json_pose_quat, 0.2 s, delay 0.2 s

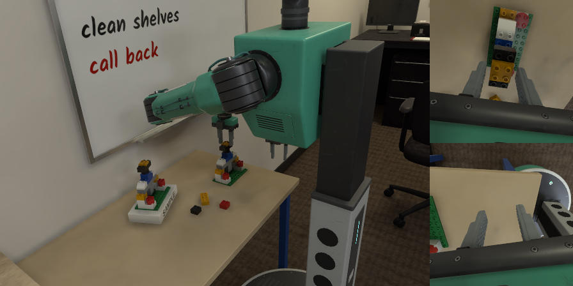R 243 -288 109, -1 1 -100, -97 -26 1, 44. L 454 -183 173, 0 0 -100, -100 -8 0, 44. Base. Camera -375 888 817, 58 -69 -43, -79 -62 -6
{"right": {"position": [0.243, -0.288, 0.109], "rotation": [0.001, -0.794, 0.608, 0.008], "gripper": 0.044}, "left": {"position": [0.454, -0.183, 0.173], "rotation": [0.001, -0.734, 0.679, 0.000], "gripper": 0.044}, "base": [0.000, 0.000, 0.000]}

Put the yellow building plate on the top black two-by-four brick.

{"left": {"position": [0.452, -0.180, 0.195], "rotation": [0.004, -0.734, 0.679, -0.002], "gripper": 0.084}}
